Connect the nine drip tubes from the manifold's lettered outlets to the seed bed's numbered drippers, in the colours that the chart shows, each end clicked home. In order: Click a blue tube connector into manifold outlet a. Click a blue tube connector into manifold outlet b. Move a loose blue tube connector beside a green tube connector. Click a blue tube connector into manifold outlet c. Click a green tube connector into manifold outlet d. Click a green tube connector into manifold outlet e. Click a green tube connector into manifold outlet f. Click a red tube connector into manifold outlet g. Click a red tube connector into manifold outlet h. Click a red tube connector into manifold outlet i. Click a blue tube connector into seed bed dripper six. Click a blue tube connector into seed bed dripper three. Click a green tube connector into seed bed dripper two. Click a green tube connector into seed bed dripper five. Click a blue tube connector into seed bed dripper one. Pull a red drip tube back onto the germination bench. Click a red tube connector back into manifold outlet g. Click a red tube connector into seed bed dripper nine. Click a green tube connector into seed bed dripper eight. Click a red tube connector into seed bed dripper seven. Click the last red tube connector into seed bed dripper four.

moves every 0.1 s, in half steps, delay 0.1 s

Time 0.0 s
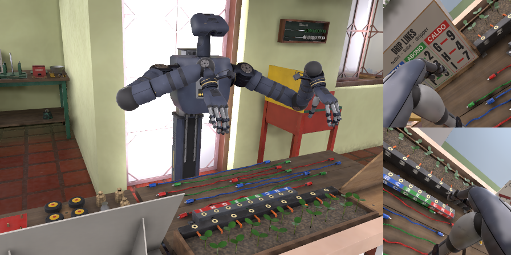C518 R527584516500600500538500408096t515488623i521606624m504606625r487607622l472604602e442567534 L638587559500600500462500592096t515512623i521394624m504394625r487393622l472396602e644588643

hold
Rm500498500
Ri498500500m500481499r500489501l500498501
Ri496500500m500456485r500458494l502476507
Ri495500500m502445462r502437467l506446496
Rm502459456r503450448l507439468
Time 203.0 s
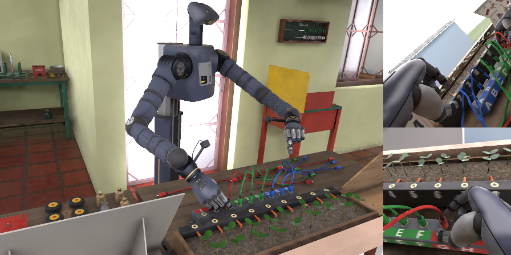C518 R534637471567572518529497404015t515526625i515568626m507543573r490541565l478540559e447600550 L602611532494577436527563573015t515474624i515432625m507456574r490460566l478461560e600585657

Rr500499501e538544527
Re552552532
Re560546532
R500498500e566540530
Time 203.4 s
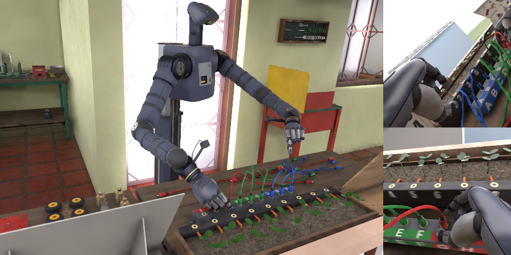C518 R534637471567572518529497404015t515526625i515568626m506544574r490540566l479539559e453608555 L602611532494577436527563573015t515474624i515432625m507456574r490460566l478461560e600585657

Re569534527
Re572528522
Re571520518
hold
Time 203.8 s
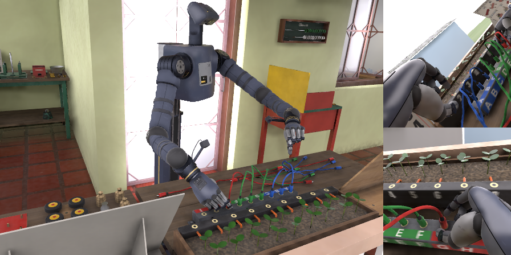C518 R534637471568571518529497404015t515526625i515568626m506544574r490540566l479539559e469615560 L602611532494577436527563573015t515474624i515432625m507456574r490460566l478461560e600585657

Re516504504
hold
R500500500
hold
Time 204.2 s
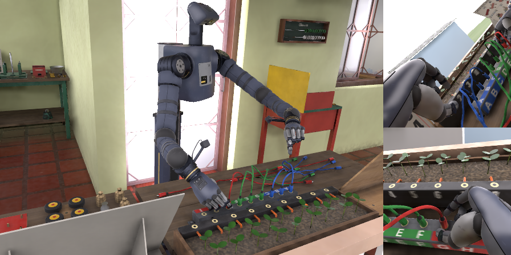C518 R534637472567572518529497404015t515526625i515568626m506544574r490540566l479539559e475617562 L602611532494577436527563573015t515474624i515432625m507456574r490460566l478461560e600585657

R498498501
R494488500 L504496501
R487476499499502502500 L507490504
R482460503494500510500 L512486507
R482448511492500519500 L515482509
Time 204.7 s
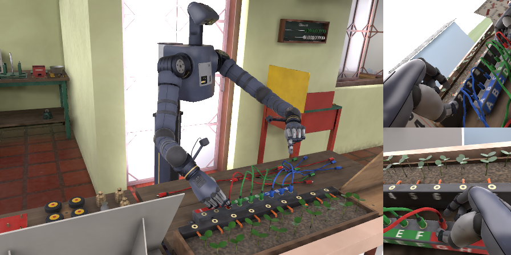C518 R533634471567572518528497404015t515526625i515568626m506544574r490540566l479539559e474617561 L603611532494577436527563573015t515474624i515432625m507456574r490460566l478461560e601585658

R486442524491500527500 L517480510
R492442539488500532500 L520478511
R502450553486498535500 L520478511
R513460563486498535500 L519476509
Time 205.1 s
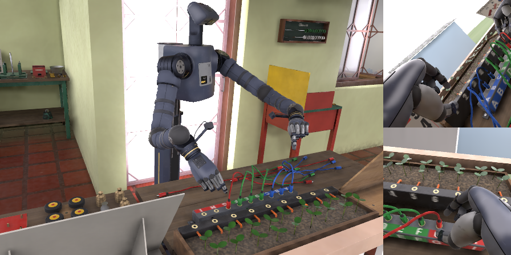C518 R529623476552585511529495404015t515526625i515568626m506544574r490540566l479539559e468616561 L606606534494577436527563573015t515474624i515432625m507456574r490460566l478461560e603582659

R520472569488498534500 L521476509
R525482570488498534500 L521478511
R529490571486500535500 L520478511
R531496570486500535500 L519478509
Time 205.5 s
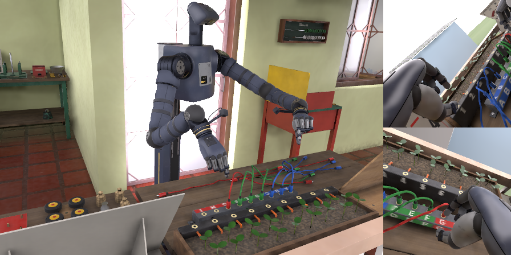C518 R532616490528596502531493405015t515526625i515568626m506544574r490540566l479539559e466616562 L611601536494577436527563573015t515474624i515432625m507456574r490460566l478461560e606580661

R533502570488498534500 L517482508
R533508570488498534500 L514486507
R532514568488498534500 L509490504
R534518566488500534500 L505494503
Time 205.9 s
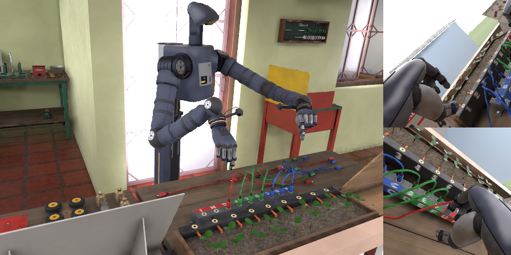C518 R538617505502600492533492406015t515526625i515568626m506544574r490540566l479539559e469616562 L614597538494577436527563573015t515474624i515432625m507456574r490460566l478461560e607578662

R536522565488500534500
R534528566488498534500
R533534562486498535500
R531540556486500535500 L500498500
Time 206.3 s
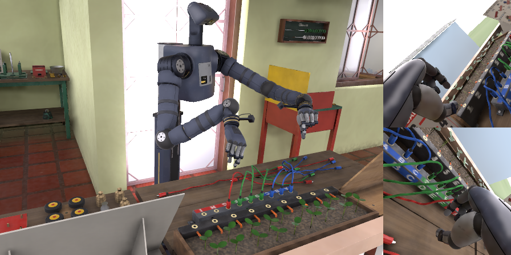C518 R544622520476595482536492407015t515526625i515568626m506544574r490540566l479539559e478617562 L615597539494577436527563573015t515474624i515432625m507456574r490460566l478461560e608578663

R530546552488500532500e550516541
R526552545488500532500e547524562
R519552534486500535500e541522562
R514544521486498533500e532516550
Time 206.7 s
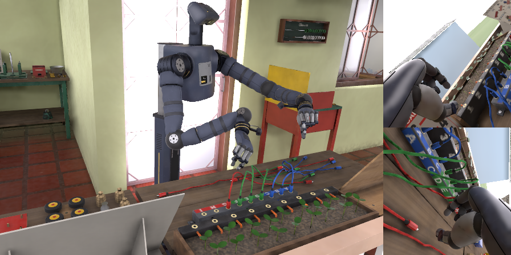C518 R550631530453584473538492408015t515526625i515568626m506544574r490540566l479539559e488620570 L615596538494577436527563573015t515474624i515432625m507456574r490460566l478461560e608577662

R509534510491498527500e522506527
R503524503493500520500
R500512500
hold
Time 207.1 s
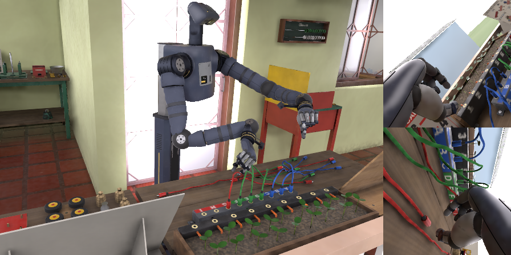C518 R551638533436569466540493409015t515526625i515568626m506544574r490540566l479539559e494622576 L615596539494577436527563573015t515474624i515432625m507456574r490460566l478461560e608577663

hold
R498518501500494500500t500502499i500497499
R499538502500490500500t500506499i500493499m500500499r500500499l500500499
R498540501500492500500t500503500i500497500m500500501r499500500l500499500
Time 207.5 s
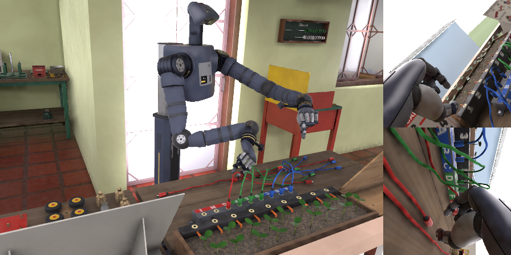C518 R551640533436569465542493409015t515526624i515568626m506544574r490540566l479539559e493622577 L615596539494577436527563573015t515474624i515432625m507456574r490460566l478461560e608577662

R500532500t500503500i500497500m501500500
R500524500t500499500i500501500m500500501l500500501
R501518502t500499500
R498516499t503499501
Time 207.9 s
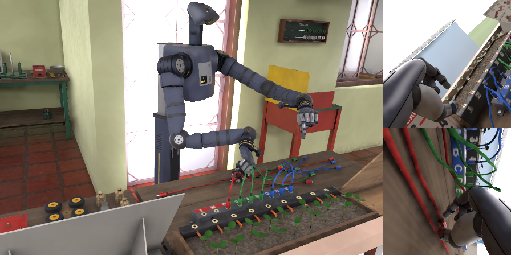C518 R551647533438569463545493411009t512530624i516564625m506544574r490540566l479539560e491623578 L615596539494577436527563573015t515474624i515432625m507456574r490460566l478461560e608577663

Rt505502501i500496500
hold
Rt506504501i500496500
Rt506505501i501494500
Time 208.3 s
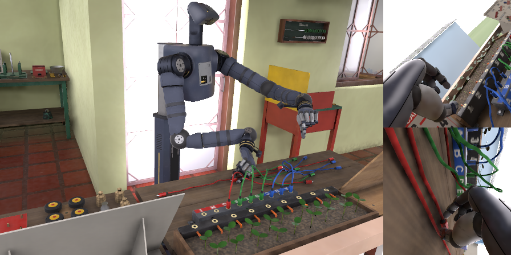C518 R552648534438569463545492411008t509531624i515563626m506544574r490540566l479539560e491623578 L615596539494576436527563573015t515474624i515432625m507456574r490460566l478461560e608577663

hold
Rt506507500i501493500
Rt506508499i501492499
Rt506504499i501491499
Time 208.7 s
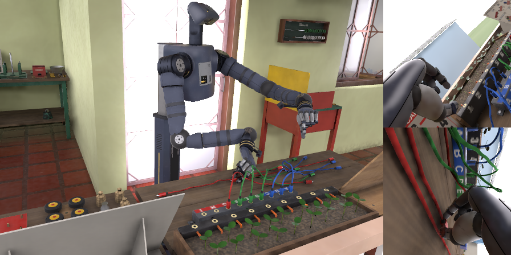C518 R552648534438569463545492411005t509532625i515560627m506544575r490540566l479539560e491623578 L615596539494576436527563573015t515474624i515432625m507456574r490460566l478461560e608577663

Rt506505499
Rt506510498i502490497m500500499r501500499l500500499
Rt506515497i502485495m500500497r501500497l500500497
Rt507519495i503482493l501500497
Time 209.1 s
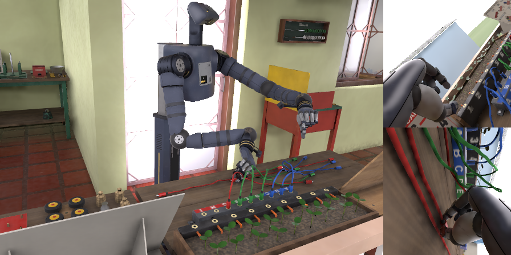C518 R552648534438569462545492411003t509533625i516558627m506544574r490540566l479539560e491623578 L615596539494576436527563573015t515474624i515432625m507456574r490460566l478461560e608577662

Rm500500497r500500497
Rm500500497r500500497l501501497
Rm500500497
Rm500500497r500500497l500500498
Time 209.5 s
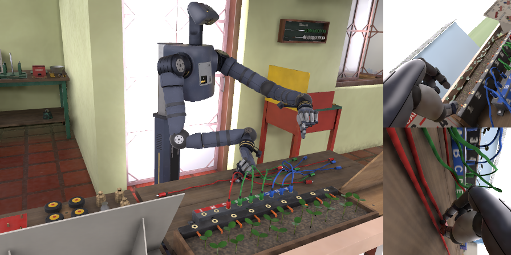C518 R552648533438569462545492411001t509535625i516557627m506544570r491540562l479540556e491623578 L615596539494576436527563573015t515474624i515432625m507456574r490460566l478461560e608577662

Rm500500497r500500497l500500498
R494508500t507515496i503485495m500500498r500500498
R494500500t506508498i501493497m500500502r500500502l500500502
R496494499t506499499i500502498m500501504r499501505l500500503
R496492499t505496500i499505499m500501504l500499503
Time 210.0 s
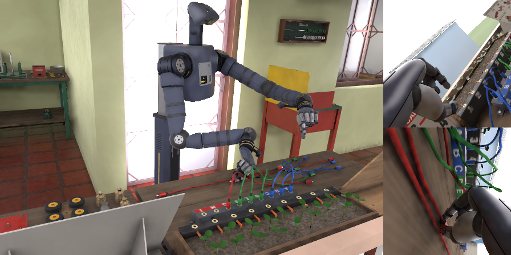C518 R551647534438569462545492411001t510535625i516557627m506544567r491540559l479540554e491623578 L615596539494577436527563573015t515474624i515432625m507456574r490460566l478461560e608577662

R499494496i499505499m500500502r500501503l500500502
R504500491t502498500m500500502r500500502l500500502
R506508490i500502500r500500502
R503516495m500500502l500500502
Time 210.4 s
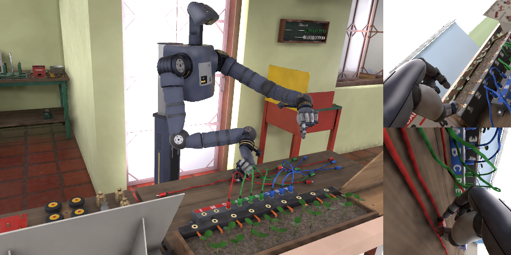C518 R551646532437569463545493411008t515531625i515562625m506545572r490541564l478540557e491623578 L615596539494577436527563573015t515474624i515432625m507456574r490460566l478461560e608577662

R499518498i500499500m500499501
Rt504506500i500497500m500499501
R497512495t505506500i500496500m500499501
Rt506506500i501496500
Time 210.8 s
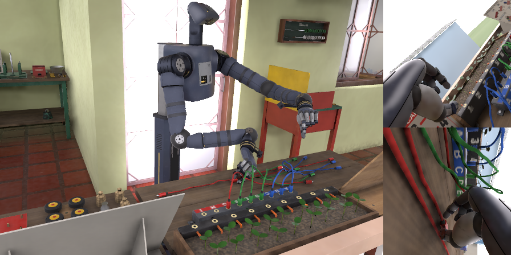C518 R552648533437569463545493411008t509530624i515562625m506544574r490541566l478540559e492623578 L615596539494576436527563573015t515474624i515432625m507456574r490460566l478461560e608577663

Rt506502500i501495500
Ri501494500
Ri501494500
Ri501493500
